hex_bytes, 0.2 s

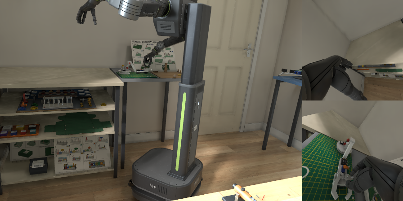R -14 328 2105, -5 100 -9, -99 -4 12, 6, tips 13 26 103, 13 54 104, 5 36 62, -8 33 55, -18 33 50. L -344 9 1435, 0 100 0, 87 0 -50, 81, tips 13 10 103, 18 -89 104, 3 -90 105, -11 -90 102, -24 -88 86. Base. Camera 1205, 2 29 96, 100 -6 0

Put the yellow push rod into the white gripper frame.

7AD6567D47D6799974DDF8008008008008008008008008008008008008008008008038047FE800800800000800800800800800800800800800800800800800800800800800800
